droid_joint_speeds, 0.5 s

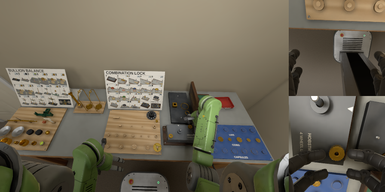R joints 17 -17 43 86 121 146 96, 419 -298 76, 0 0 -100, 99 15 0, 33, tips 18 -25 131, 18 24 131, -18 23 130, -18 -23 130. L joints -6 -48 16 148 111 158 -153, 188 187 121, 0 0 -100, 0 -100 0, 126, tips 18 74 147, 18 -74 147, -18 -74 147, -18 74 147. Torso joints 788. Base. Camera 106 1 797, 61 2 -79, 2 -100 0

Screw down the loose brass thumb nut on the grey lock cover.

[-0.09, -0.11, 0.34, -0.31, 0.15, -0.18, -2.00, 0.74, 0.000, 0.000, 0.000, 0.000, 0.000, 0.000, 0.000, 0.000, 0.000, 0.000, 0.000, 0.000, 0.00, 0.00, 0.00, 0.00, 0.00, 0.00, 0.00, 0.00, 0.000, 0.000, 0.000, 0.000, 0.000, 0.000, 0.000, 0.000, 0.000, 0.000, 0.000, 0.000, 0.000, 0.000, 0.000, 0.000]
